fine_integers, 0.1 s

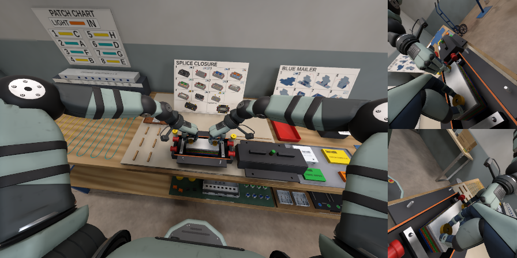R 481 -54 98, 0 -1 -100, -20 98 -1, 9, tips 13 24 104, 13 55 105, 6 37 54, -8 34 48. L 481 59 97, 0 0 -100, -20 98 0, 9, tips 13 -24 104, 12 -54 106, 6 -37 54, -8 -34 49. Base. Head 6 49. Camera 133 8 583, 65 7 -75, 10 -99 0
48140,-5363,9803,3112,-31261,84,917,1313,2420,10418,1262,5478,10512,585,3715,5369,-815,3366,4839,48067,5857,9738,-3129,31232,-57,950,1270,-2358,10405,1250,-5449,10568,564,-3686,5399,-812,-3395,4872,0,0,0,1031,8514

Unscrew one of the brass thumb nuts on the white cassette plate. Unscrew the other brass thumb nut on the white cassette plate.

48114,-5348,9833,10042,-29713,92,0,1361,3450,10130,1468,4207,10136,585,3813,5296,-815,3463,4760,48063,5907,9832,-10067,29732,-9,0,1333,-3385,10164,1452,-4117,10172,561,-3781,5278,-813,-3442,4788,-11,-12,1,1033,8514
